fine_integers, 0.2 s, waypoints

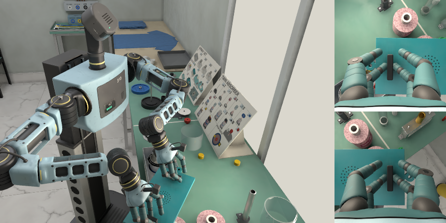R 465 -332 163, 50 0 -87, -1 -100 0, 32, tips 18 -24 131, 19 24 131, -19 12 131, -19 -13 131. L 468 -129 163, 50 0 -87, 0 -100 0, 32, tips 19 24 131, 19 -24 132, -19 -12 131, -19 12 131. Base. Camera 694 -792 885, -33 78 -54, 91 40 3
46503,-33150,16309,30356,-112,8090,3182,1828,-2386,13110,1857,2416,13127,-1857,1158,13066,-1857,-1255,13099,46810,-12905,16302,30339,-69,8087,3221,1857,2437,13141,1857,-2404,13160,-1857,-1222,13085,-1857,1191,13068,0,0,0

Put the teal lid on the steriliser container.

46557,-33252,16363,30386,-180,8070,3185,1828,-2390,13107,1857,2424,13122,-1857,-1253,11782,-1857,1200,11807,46807,-12928,16341,30393,-151,8103,3222,1857,2441,13138,1857,-2411,13154,-1857,1216,11807,-1857,-1237,11779,-4706,-4676,2247
